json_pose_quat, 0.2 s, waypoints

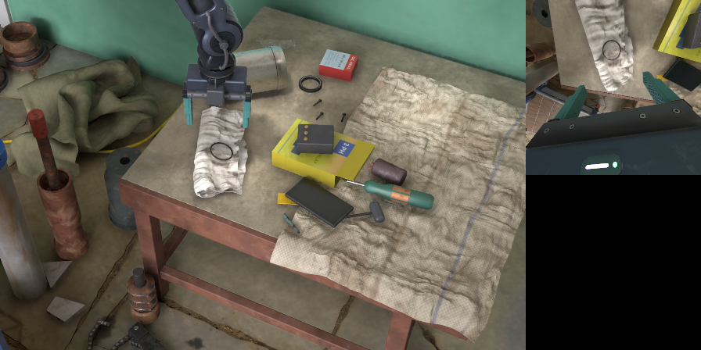R 857 -80 143, -2 2 -100, 74 -67 -3, 100. Camera 172 -1022 1246, 44 51 -74, 76 -65 0
{"arm": {"position": [0.857, -0.080, 0.143], "rotation": [0.013, -0.915, -0.404, 0.005], "gripper": 0.100}}

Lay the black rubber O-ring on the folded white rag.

{"arm": {"position": [0.856, -0.085, 0.150], "rotation": [0.003, -0.915, -0.403, 0.001]}}
